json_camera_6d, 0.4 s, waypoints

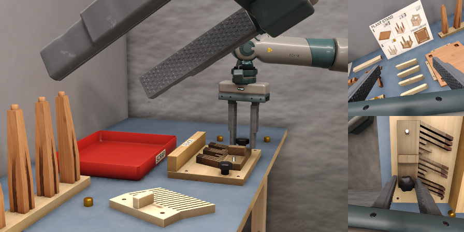R 188 73 1325, 1 98 20, -89 -8 44, 44. L -48 -37 403, -79 49 36, 44 6 90, 128. Base. Camera 397, 0 -98 -20
{"right": {"position": [0.188, 0.073, 1.325], "rotation": [-0.450, 0.185, -0.874, -0.893, -0.084, 0.442], "gripper": 0.044}, "left": {"position": [-0.048, -0.037, 0.403], "rotation": [-0.418, -0.869, 0.266, 0.441, 0.062, 0.895], "gripper": 0.128}, "base": [0.000, 0.000, 0.000]}

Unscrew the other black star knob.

{"right": {"position": [0.189, 0.073, 1.325], "rotation": [-1.000, 0.006, -0.008, -0.009, -0.202, 0.979], "gripper": 0.044}, "left": {"position": [-0.049, -0.037, 0.403], "rotation": [-0.417, -0.869, 0.266, 0.440, 0.062, 0.896], "gripper": 0.128}, "base": [0.000, 0.000, 0.000]}
